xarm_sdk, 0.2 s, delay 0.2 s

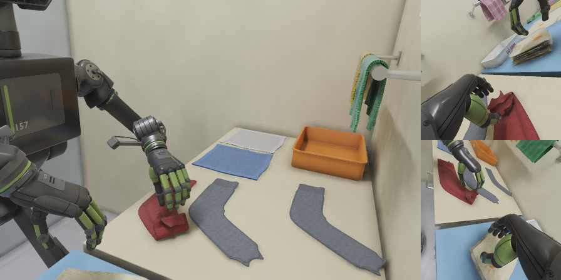R 424 -213 944, 1 0 -100, 70 71 1, 48, tips 15 15 124, 21 78 126, 4 78 125, -13 79 121, -27 81 109. L 458 46 886, 32 -23 -92, -75 53 -39, 50, tips 15 -14 124, 21 -79 125, 4 -80 126, -13 -80 122, -28 -82 109. Base. Camera 800 -518 1293, -36 87 -34, 91 40 5
right.set_servo_cartesian([424.3, -212.8, 944.4, 179.4, 0.2, 135.3])
right.set_gripper_position(427)
right.move_thumb(15.0, 15.1, 124.1)
right.move_index(20.9, 78.4, 125.5)
right.move_middle(3.8, 78.2, 125.4)
right.move_ring(-12.7, 78.6, 121.1)
right.move_little(-27.4, 80.9, 109.3)
left.set_servo_cartesian([458.5, 45.6, 886.4, -156.7, 0.2, -125.4])
left.set_gripper_position(446)
left.move_thumb(15.1, -14.2, 124.5)
left.move_index(21.0, -79.4, 125.5)
left.move_middle(3.7, -79.6, 125.7)
left.move_ring(-12.9, -80.0, 122.0)
left.move_little(-27.6, -81.9, 108.9)
base.move(0.0, 0.0, 0.0)

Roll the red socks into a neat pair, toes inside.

right.set_servo_cartesian([424.4, -212.8, 944.3, 179.4, 0.2, 135.3])
right.set_gripper_position(428)
right.move_thumb(15.4, 15.0, 124.2)
right.move_index(20.9, 78.2, 125.5)
right.move_middle(3.8, 78.7, 125.4)
right.move_ring(-12.6, 78.7, 121.1)
right.move_little(-27.6, 81.2, 109.4)
left.set_servo_cartesian([463.8, 41.1, 897.8, -163.2, 0.1, -125.4])
left.set_gripper_position(448)
left.move_thumb(15.4, -14.1, 123.8)
left.move_index(21.1, -80.1, 125.6)
left.move_middle(3.7, -79.7, 125.7)
left.move_ring(-12.9, -80.0, 121.9)
left.move_little(-27.7, -81.4, 109.0)
